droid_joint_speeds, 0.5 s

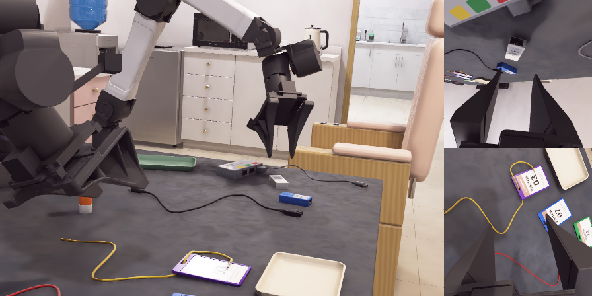R joints -34 -12 128 52 57 76, 335 -331 921, 46 35 -82, 87 -35 34, 75. L joints 5 23 95 40 54 -52, 482 193 862, 26 -61 -75, 90 43 -4, 45. Camera 576 -951 1116, -18 96 -22, 98 20 6

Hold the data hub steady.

[0.00, 0.00, 0.00, 0.00, 0.00, 0.00, 0.00, 0.01, 0.04, 0.00, -0.02, -0.01, -0.13, 0.40]
